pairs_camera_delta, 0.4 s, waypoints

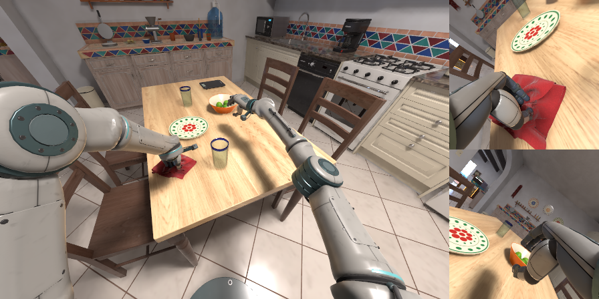R 38 -213 789, -37 22 91, -45 -89 3, 45, tips 15 18 122, 21 77 123, 4 77 123, -13 78 119, -28 80 107. L -218 73 694, 3 75 66, 50 56 -66, 17, tips 15 -31 121, 21 -62 122, 4 -64 122, -12 -61 120, -28 -63 108. Camera 544, 0 -73 -69

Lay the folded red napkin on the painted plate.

R: position x=-1 y=+0 z=+1 rotation rx=+0.0 ry=+0.0 rz=+0.0 grip=-1 thumb thumb_x=+0 thumb_y=+0 thumb_z=+0 middle middle_x=+0 middle_y=-1 middle_z=+0 little little_x=+0 little_y=+0 little_z=+0 | L: position x=+0 y=+5 z=+0 rotation rx=+0.5 ry=+2.8 rz=+2.7 grip=+31 thumb thumb_x=+0 thumb_y=+16 thumb_z=+1 index index_x=+0 index_y=-17 index_z=+0 middle middle_x=+0 middle_y=-15 middle_z=+1 ring ring_x=+0 ring_y=-15 ring_z=+0 little little_x=+1 little_y=-15 little_z=-1
